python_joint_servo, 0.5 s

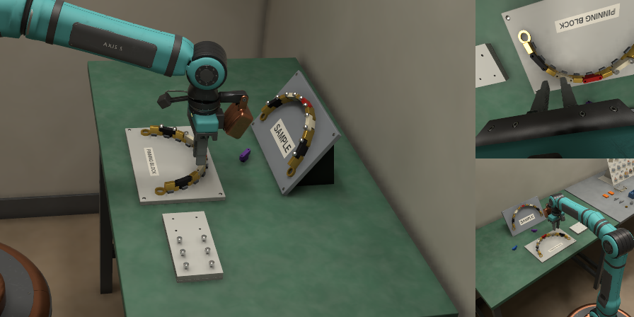R joints -5 0 103 0 77 -11, 647 53 77, -1 1 -100, -28 96 1, 23. Camera 738 -1436 1027, 0 84 -54, 99 6 9
arm.servo_j([-0.088, -0.003, 1.806, 0.007, 1.341, -0.200])
arm.gripper.move(0.023)

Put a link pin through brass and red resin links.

arm.servo_j([0.143, 0.038, 1.761, -0.002, 1.346, -0.429])
